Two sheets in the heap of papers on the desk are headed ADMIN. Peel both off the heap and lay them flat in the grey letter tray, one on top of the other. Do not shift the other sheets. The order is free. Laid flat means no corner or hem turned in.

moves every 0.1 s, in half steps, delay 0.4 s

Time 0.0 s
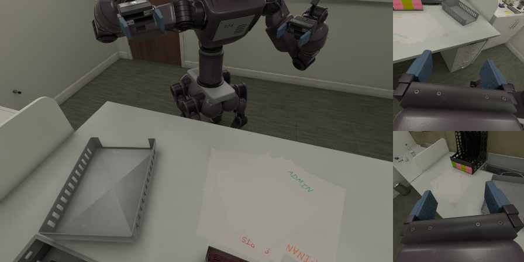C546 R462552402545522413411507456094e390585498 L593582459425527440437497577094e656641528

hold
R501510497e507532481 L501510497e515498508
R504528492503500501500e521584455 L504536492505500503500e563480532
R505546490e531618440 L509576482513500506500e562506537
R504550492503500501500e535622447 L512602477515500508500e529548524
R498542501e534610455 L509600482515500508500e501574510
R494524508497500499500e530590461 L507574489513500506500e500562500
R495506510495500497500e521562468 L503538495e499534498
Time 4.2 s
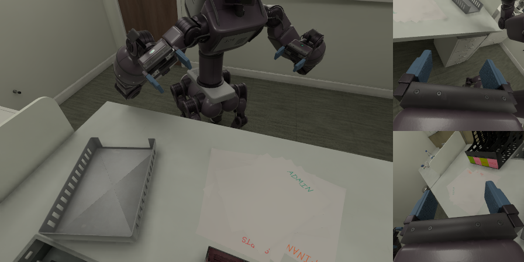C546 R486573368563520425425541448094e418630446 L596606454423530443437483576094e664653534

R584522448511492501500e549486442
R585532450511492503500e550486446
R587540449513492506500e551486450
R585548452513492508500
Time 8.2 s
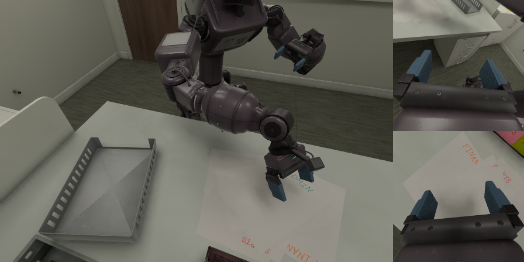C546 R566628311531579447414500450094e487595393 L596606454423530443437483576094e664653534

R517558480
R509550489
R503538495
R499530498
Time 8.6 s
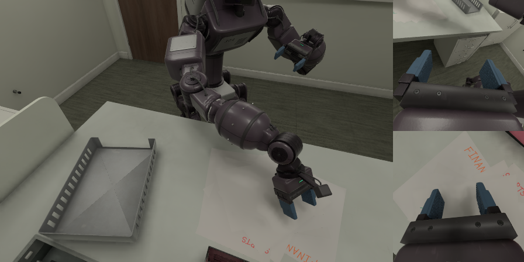C546 R571639304530579447413500451057e498599394 L596606454423530443437483576094e664653534

R500526500
R500520500
R500512500
hold
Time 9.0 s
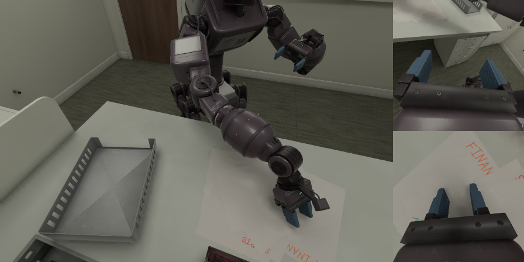C546 R573649302530579447413500451043e506603395 L596606454423530443437483576094e664653534

R500500500
hold
hold
R500504500
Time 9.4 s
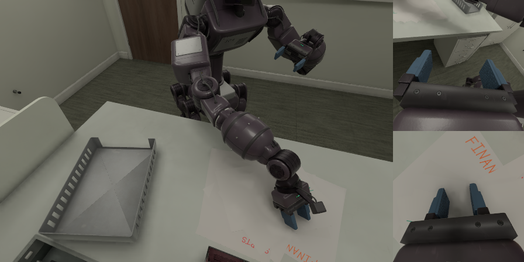C546 R573652302530579446413500451043e507605396 L596606454423530443437483576094e664653534

R500508500
R500508500
hold
hold
R500508500500500500494
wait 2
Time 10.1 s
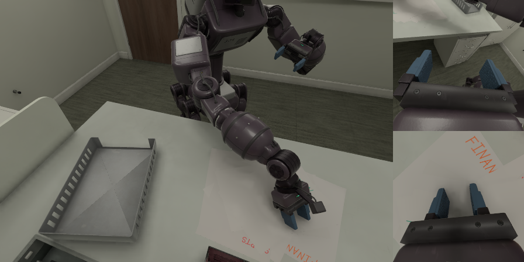C546 R573652302530579446413500451043e508605396 L596606454423530443437483576094e664653534

hold
R499508498500500500494
hold
R500508500503500501494
hold
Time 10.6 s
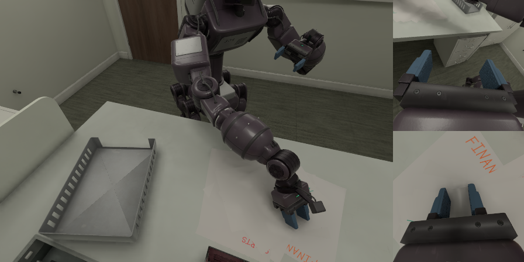C546 R573652302530579446413500451037e507605396 L596606454423530443437483576094e664653534

R500508500500500500494
hold
R497508499500500500494
hold
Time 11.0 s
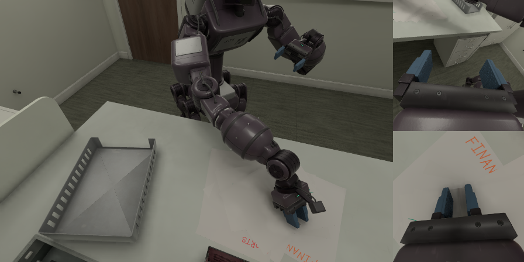C546 R573652302530579446413500451027e508605396 L596606454423530443437483576094e664653534

R500508500501500502495
hold
R500508500502500499497
hold
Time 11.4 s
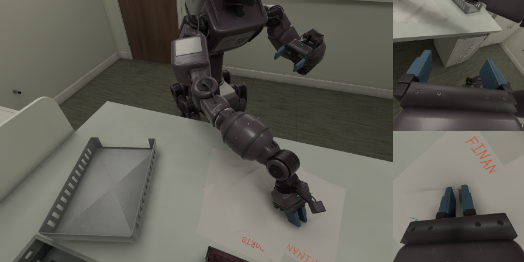C546 R573652302531578446413500451016e507605396 L596606454423530443437483576094e664653534

R498508501501502502497
hold
R500508500500500500500
hold
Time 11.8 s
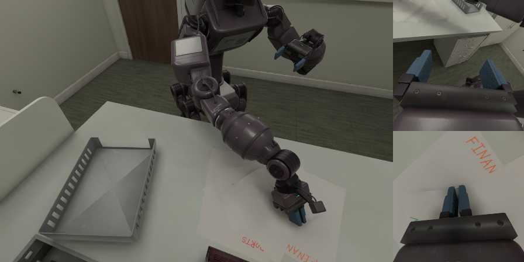C546 R573652302531579446413500451007e507605396 L596606454423530443437483576094e664653534

R497508499502500499497
hold
R500508500501500502500
R500508500501500502504
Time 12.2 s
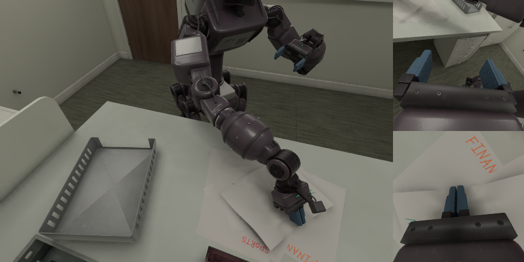C546 R573652302530578446413500451002e507605396 L596606454423530443437483576094e664653534

hold
hold
hold
hold
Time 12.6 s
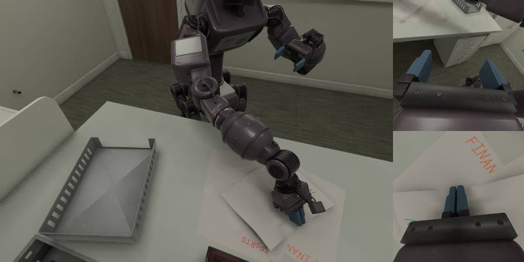C546 R573652302530578446413500451002e507605396 L596606454423530443437483576094e664653534

hold
R500494500
R498478501
R497460499
R496448499500502500500
R489444504500506500500
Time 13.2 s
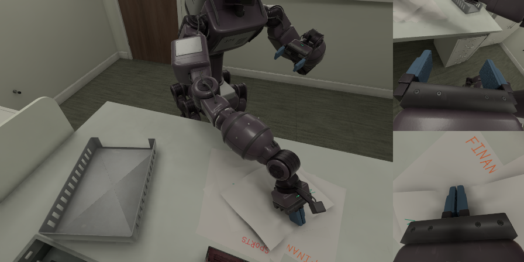C546 R573652302530579446413500451002e507605396 L596606454423530443437483576094e664653534

R478440505500508500500
R468432504500512500500
R461428504500516500500
R456428506502518499500
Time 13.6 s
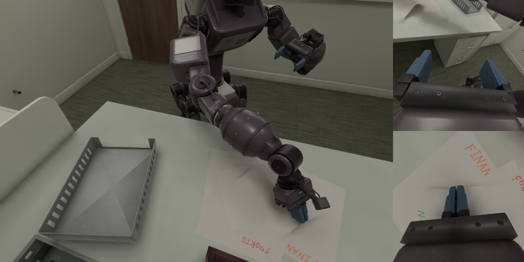C546 R572645302530579446412500452002e505602395 L596606454423530443437483576094e664652534

R452428507502520499500
R446424509500522500500
R440426511501524502500
R428432511501528502500
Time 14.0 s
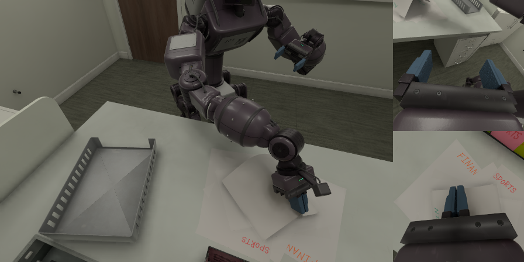C546 R566631303525578443409500459002e496596393 L596606454423530443437483576094e664653534

R420440511502532499500
R409450512502534499500
R402460515500536500500
R398472516501536502500
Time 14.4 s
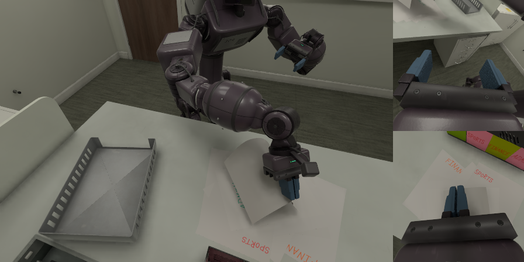C546 R553613305514579440403500476002e483586393 L596606454423530443437483576094e664653534

R397482518503538501500
R396490517502538499500
R394498517500538500500
R392502518500538500500
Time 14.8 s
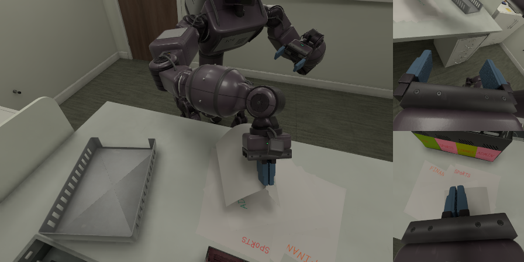C546 R537604308502579438400500498002e473582394 L596606454423530443437483576094e664653534

R395504519502538499500
R395504521503538501500
R395504519501538502500e452480526
R395502519500536500500
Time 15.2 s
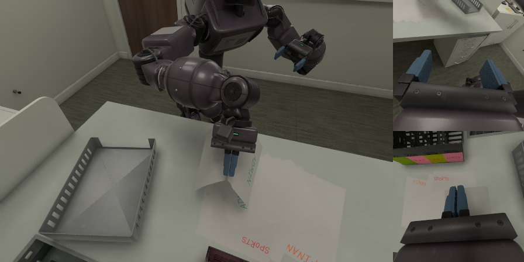C546 R515601311485579440403500525002e460580398 L596606454423530443437483576094e664653534

R395502521500538500500
R395504521502538499500
R397504520502538499500
R395500521500538500500
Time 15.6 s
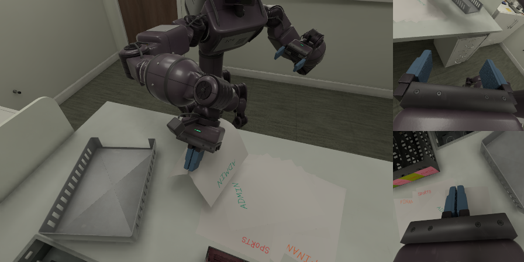C546 R493602315469579447413500550002e449577404 L596606454423530443437483576094e664653534

R398500522501536502500
R399502520500536500500
R399504520500536500500
R398502522500538500500
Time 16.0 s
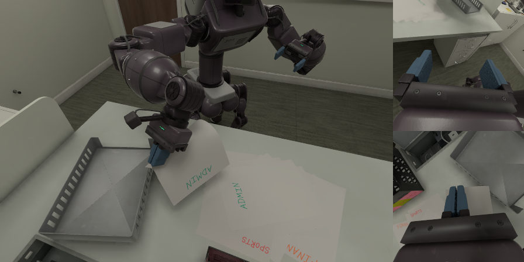C546 R471602320457579457430500571002e440574409 L596606454423530443437483576094e664653534

R400502522502536499500
R402502521502536499500
R402502521500536500500
R404502520500536500500
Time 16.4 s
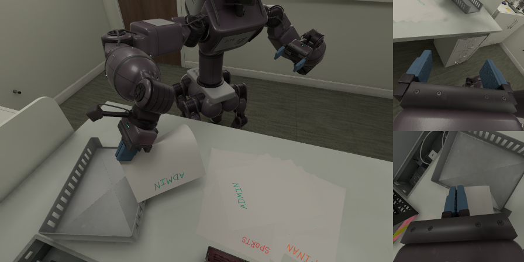C546 R447603325446579472454501589002e432570416 L596606454423530443437483576094e664652534

R404502520500536500500
R406502522501536502500
R412502520501532502500
R444500514500520500500
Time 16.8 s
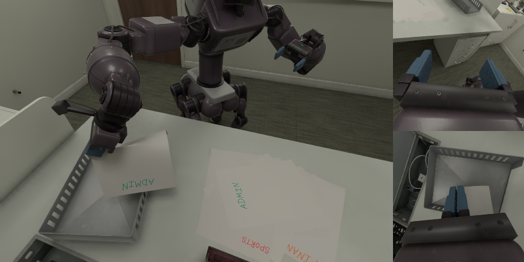C546 R429603329441579485476500597002e429569418 L596606454423530443437483576094e664652534

R478500505500508500500
L500500500
hold
hold
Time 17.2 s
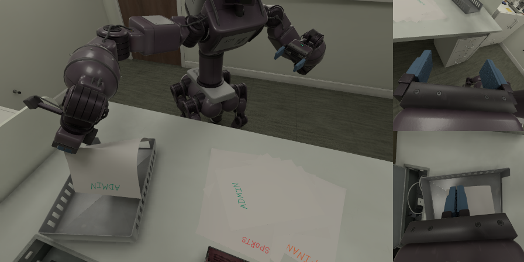C546 R407604333439579502503500600002e429569419 L596606454423530443437483576094e664652534

hold
hold
hold
hold
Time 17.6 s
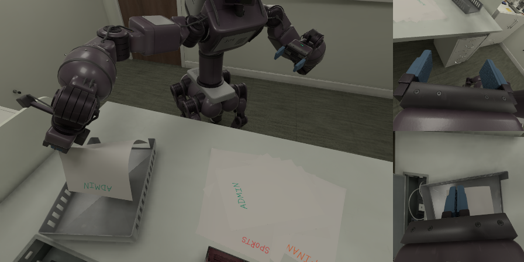C546 R406604334439579503504500600002e429569419 L596606454423530443437483576094e664652534

R498532501
R494564500
R491582499
R493578498
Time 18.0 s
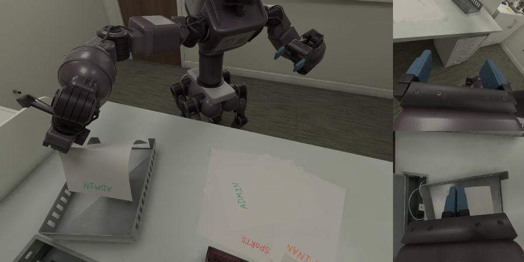C546 R406604334439579503504500600002e429569419 L596606454423530443437483576094e664652534

R496574499e503516497
R496574499e505514496
R499570498
R500564500
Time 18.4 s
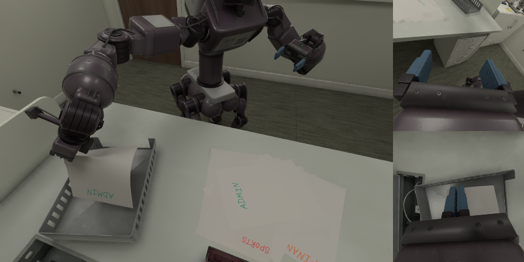C546 R405614333439579503504500600002e428572419 L596606454423530443437483576094e664653534

R500558500
R501554502
R500552500
R500546500
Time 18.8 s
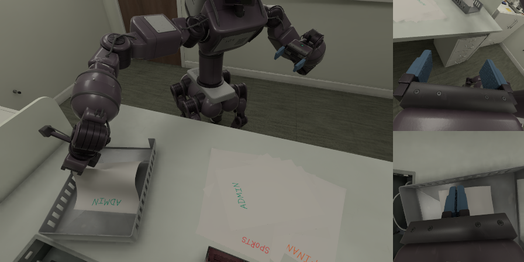C546 R404630333439579503504500600002e429576417 L596606454423530443437483576094e664653534

R500540500
R500534500
R500520500
R500508500
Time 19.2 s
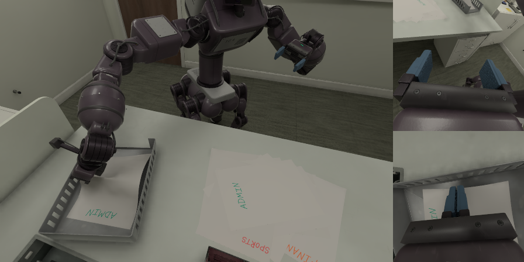C546 R404641333439579503504500600002e430581416 L596606454423530443437483576094e664653534

hold
hold
hold
R500500500500500500540
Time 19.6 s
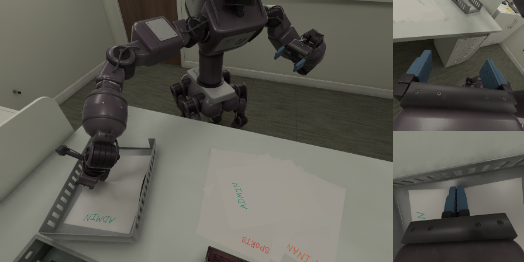C546 R404648333439579503504500600002e432584415 L596606454423530443437483576094e664653534

hold
hold
hold
hold
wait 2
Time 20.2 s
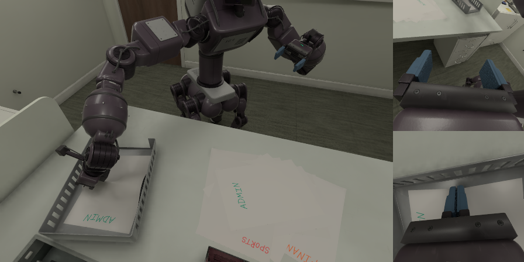C546 R404648333439579503504500600006e432584415 L596606454423530443437483576094e664653534

hold
R500496500
R500476500
R500452500
R501436502
R503432501
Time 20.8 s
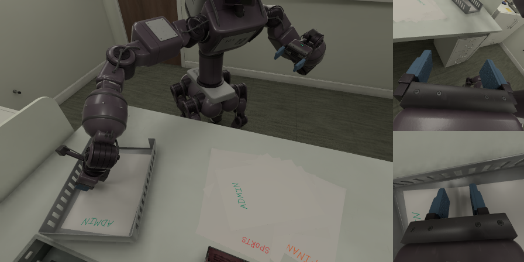C546 R404648333439579503504500600042e432584415 L596606454423530443437483576094e664653534

R504428499500498500500
R508424498500496500500
R527424498500490500500
R549432495500484500500
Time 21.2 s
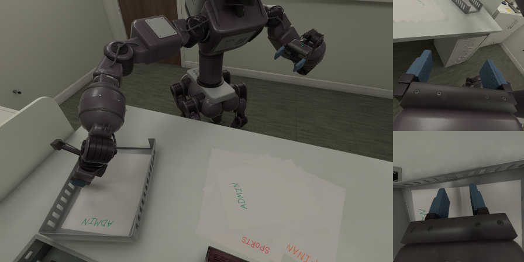C546 R404640334439579503504500600042e430580416 L596606454423530443437483576094e664653534

R575456491500476500500
R591480490501470502500
R601500488501466502500
R601506488500466500500
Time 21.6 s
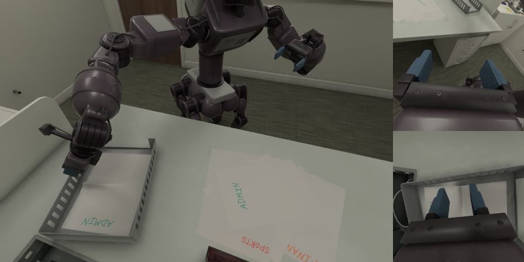C546 R408623333439580499499500600042e428572419 L596606454423530443437483576094e664653534

R603508488499466498500
R604508490500464500500
R606508489500464500500
R606508489500466500500e521506481
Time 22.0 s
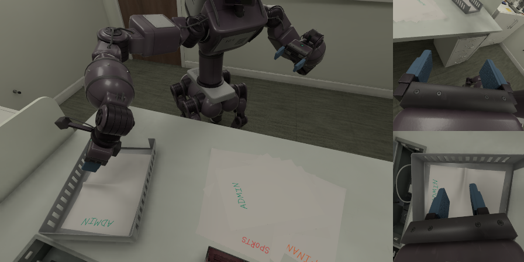C546 R425618331440579488480500598042e428571420 L596606454423530443437483576094e664653534

R606510489500466500500e524510478
R606508489500464500500
R606512489502464499500
R608508489500464500500
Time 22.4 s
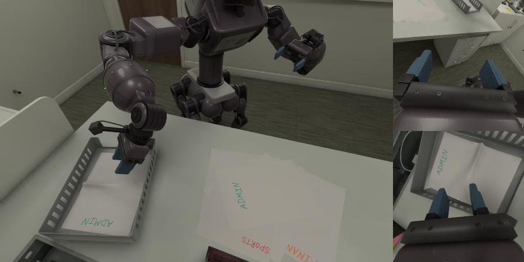C546 R449620329446579471453500588042e431573416 L596606454423530443437483576094e664653534

R606506491499464498500
R606508491499464498500
R608510489500466500500
R610508490500464500500
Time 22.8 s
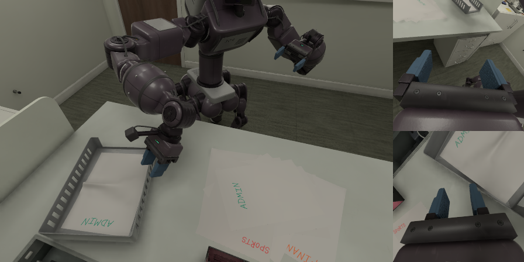C546 R469622327453579460435499576042e435576412 L596606454423530443437483576094e664653534

R610508490500464500500
R608508490500464500500e550516473
R610510490500464500500
R611508492499464498500
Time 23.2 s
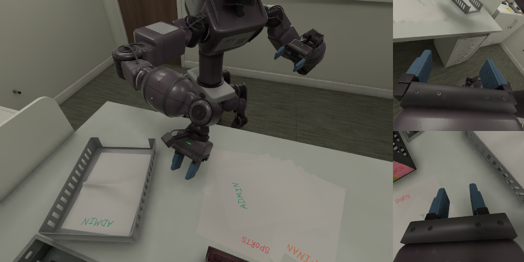C546 R491623325465579450418500557042e443581407 L596606454423530443437483576094e664653534

R611508494499464498500
R611508492498464501500
R613508493498462501500
R613508493500462500500
